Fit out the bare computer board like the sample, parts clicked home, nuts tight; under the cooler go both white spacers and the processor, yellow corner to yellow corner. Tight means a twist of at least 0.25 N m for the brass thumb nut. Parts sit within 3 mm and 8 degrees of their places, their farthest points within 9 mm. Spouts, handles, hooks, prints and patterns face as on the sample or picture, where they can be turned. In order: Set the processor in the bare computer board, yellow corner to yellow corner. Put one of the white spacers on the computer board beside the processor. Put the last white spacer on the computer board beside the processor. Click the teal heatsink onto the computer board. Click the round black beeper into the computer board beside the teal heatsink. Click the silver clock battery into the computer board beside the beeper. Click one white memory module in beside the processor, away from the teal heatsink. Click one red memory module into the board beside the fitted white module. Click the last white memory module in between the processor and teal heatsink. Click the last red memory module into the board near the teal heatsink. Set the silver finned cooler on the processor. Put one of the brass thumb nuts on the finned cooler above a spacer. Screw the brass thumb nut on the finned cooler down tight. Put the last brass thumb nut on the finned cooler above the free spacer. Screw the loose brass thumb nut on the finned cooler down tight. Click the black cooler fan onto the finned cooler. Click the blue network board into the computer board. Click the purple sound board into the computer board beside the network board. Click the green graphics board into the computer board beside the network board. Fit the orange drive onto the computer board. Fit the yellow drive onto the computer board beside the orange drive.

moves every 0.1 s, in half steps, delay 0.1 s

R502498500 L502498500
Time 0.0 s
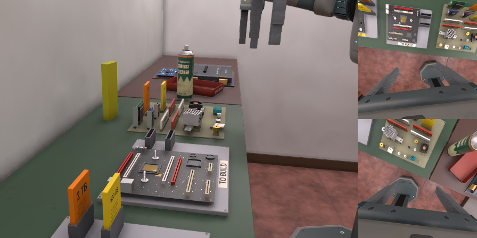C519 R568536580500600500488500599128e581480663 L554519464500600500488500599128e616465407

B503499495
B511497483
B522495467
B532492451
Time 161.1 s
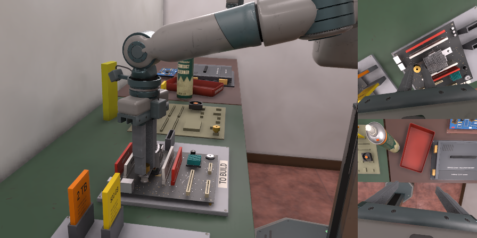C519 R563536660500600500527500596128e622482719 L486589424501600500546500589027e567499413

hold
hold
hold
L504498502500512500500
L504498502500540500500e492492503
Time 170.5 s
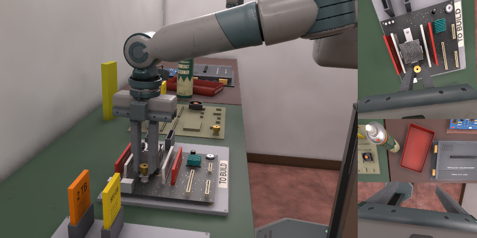C519 R563536660500600500527500596128e622482719 L485589424499600499590500456023e567499412

L503498504500636500500
L503498504500638500500
L505498503500638500500e497498501
L505498503500636500500
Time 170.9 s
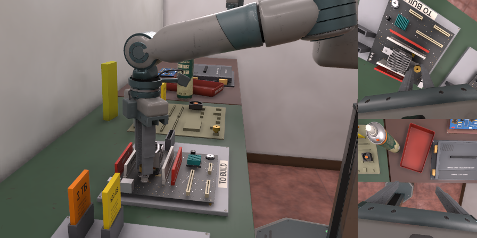C519 R563536660500600500527500596128e622482719 L485589424499600500540500408023e567499412

L505498503500636500500
L505498503500636500500
L505498503500636500500
L505498503500636500500
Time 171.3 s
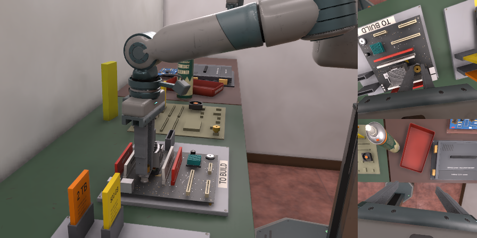C519 R563536660500600500527500596128e622482719 L485589424499600501461500408023e568499412

L505498503500636500500e491500504
L505498503500638500500
L504498502500638500500
L504498502500636500500
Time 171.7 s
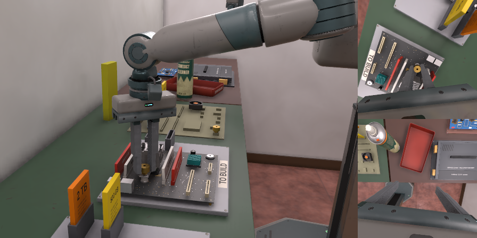C519 R563536660500600500527500596128e622482719 L485589425500600501407500464023e567499412

L504498502500636500500
L504498502500636500500e488498505
L504498502500636500500
L504498502500636500500
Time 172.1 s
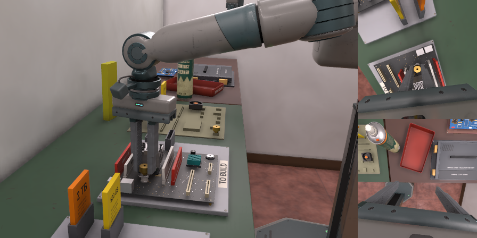C519 R563536660500600500527500596128e622482719 L485589425501600501415500552023e567499413

L504498502500636500500
L504498502500630500500
L504498502500618500500
L504498502500594500500
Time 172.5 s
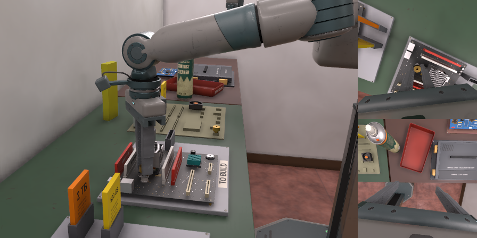C519 R563536660500600500527500596128e622482719 L486589424501600500467500594023e567499413

L504498502500558500500
hold
hold
hold
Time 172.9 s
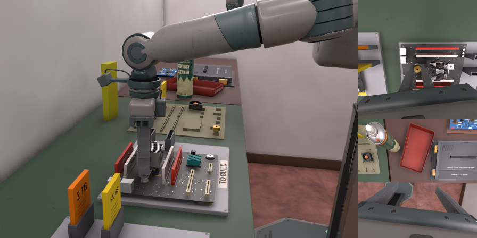C519 R563536660500600500527500596128e622482719 L486589424501600500500500600023e567500413

hold
L504498502500500500510
L504498502500500500505
hold
L502496501
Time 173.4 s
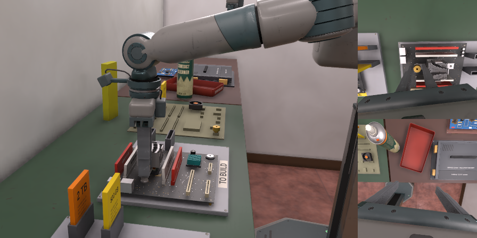C519 R563536660500600500527500596128e622482719 L486590425501600500501500600028e567500413

L502496501500486500500
L502496501500458500500e491496504
L502498501500426500500
L502496501500396500500
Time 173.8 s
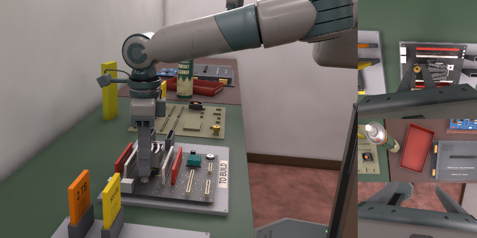C519 R563536660500600500527500596128e622482719 L486590424501600500487500599028e567499413

L504498502500378500500
L504498502500368500500
L504498502500366500500e495498502
L501496503500364500500
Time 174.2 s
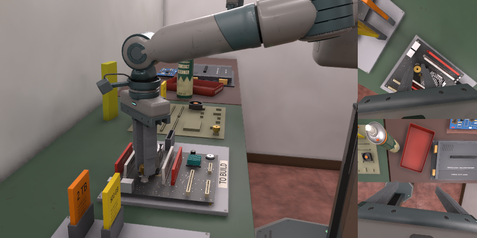C519 R563536660500600500527500596128e622482719 L486590424501600501425500566028e567500413

L501496503500364500500
L501496503500364500500
L502496501500364500500
L502496501500364500500e497496501
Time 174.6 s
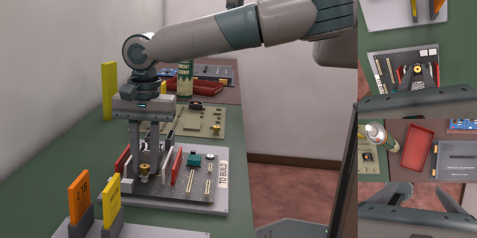C519 R563536660500600500527500596128e622482719 L485590425500600501400501492028e567499412

L504498500500364500500
L502498501500366500500
L502498501498366499500
L502498501498364499500
